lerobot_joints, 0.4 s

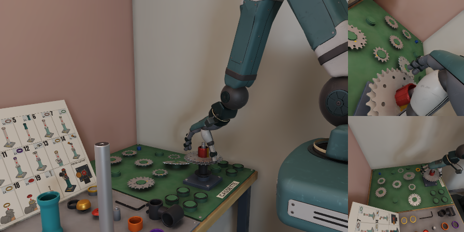R joints 18 21 142 -23 -3, 466 -122 98, 5 -5 -100, 96 -28 6, 96, tips 18 -19 120, 21 110 121, 5 110 123. Torso joints 646. Base. Camera 18 632 405, 58 -79 -20, -81 -59 -1
{"j1.pos": 18.5, "j2.pos": 21.1, "j3.pos": 141.5, "j4.pos": -23.1, "j5.pos": -2.7, "grip.pos": 100, "thumb_x.pos": 17.6, "thumb_y.pos": -19.5, "thumb_z.pos": 119.7, "index_x.pos": 21.2, "index_y.pos": 110.5, "index_z.pos": 121.5, "middle_x.pos": 4.8, "middle_y.pos": 110.4, "middle_z.pos": 122.7, "t1.pos": 645.9, "forward.pos": 0.0, "left.pos": 0.0, "turn_left.pos": 0.0}

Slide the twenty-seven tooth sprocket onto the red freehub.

{"j1.pos": 18.5, "j2.pos": 20.7, "j3.pos": 141.5, "j4.pos": -22.8, "j5.pos": -2.7, "grip.pos": 100, "thumb_x.pos": 15.5, "thumb_y.pos": -15.4, "thumb_z.pos": 120.9, "index_x.pos": 21.1, "index_y.pos": 111.0, "index_z.pos": 121.1, "middle_x.pos": 3.8, "middle_y.pos": 111.0, "middle_z.pos": 122.8, "t1.pos": 645.9, "forward.pos": -0.1, "left.pos": 0.0, "turn_left.pos": 0.0}
